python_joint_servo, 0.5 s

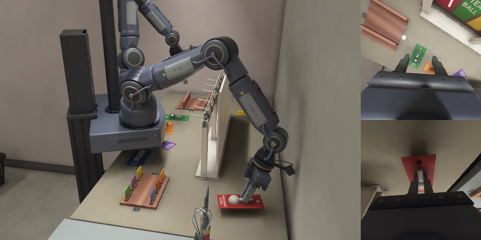R joints 29 53 -24 76 -7 58 -25, 364 -524 54, -33 7 -94, -21 -98 0, 13. L joints 12 3 0 136 -37 26 16, 336 279 222, 26 0 -97, 0 -100 0, 59. Torso joints 567. Base. Camera -27 -1351 717, 19 90 -40, 98 -21 0
right.servo_j([0.506, 0.927, -0.419, 1.318, -0.114, 1.005, -0.440])
right.gripper.move(0.013)
left.servo_j([0.218, 0.051, 0.003, 2.374, -0.643, 0.460, 0.281])
left.gripper.move(0.059)
torso.move(0.567)
base.move(0.000, 0.000, 0.000)

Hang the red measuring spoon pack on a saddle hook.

right.servo_j([0.408, 0.604, -0.487, 1.657, -0.195, 0.991, -0.440])
right.gripper.move(0.009)
